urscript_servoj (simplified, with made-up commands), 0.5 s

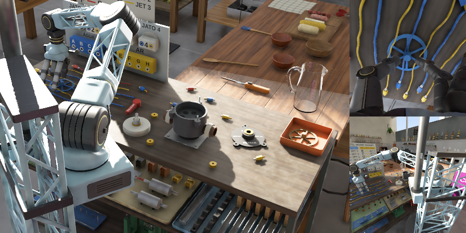R joints -47 73 62 71 -64 71 -115, 249 807 869, 0 -1 -100, -71 -70 0, 35, tips 0 -30 175, 30 124 157, 0 28 178, -30 124 157. Torso joints 519. Base. Camera -321 -1158 2010, 43 71 -56, 87 -50 4
servoj([-0.8231, 1.2802, 1.0818, 1.2466, -1.1158, 1.2362, -2.0058])
rq_move(197)
set_thumb([0.000, -0.030, 0.175])
set_index([0.030, 0.124, 0.157])
set_middle([0.000, 0.028, 0.178])
set_ring([-0.030, 0.124, 0.157])
set_torso([0.519])
set_base([0.000, 0.000, 0.0000])

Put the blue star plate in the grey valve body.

servoj([-0.8198, 1.3032, 1.0831, 1.2507, -1.1404, 1.2182, -2.0000])
rq_move(248)
set_thumb([0.000, -0.018, 0.174])
set_index([0.030, 0.120, 0.160])
set_middle([0.000, 0.010, 0.174])
set_ring([-0.030, 0.120, 0.161])
set_base([0.000, 0.000, 0.0001])
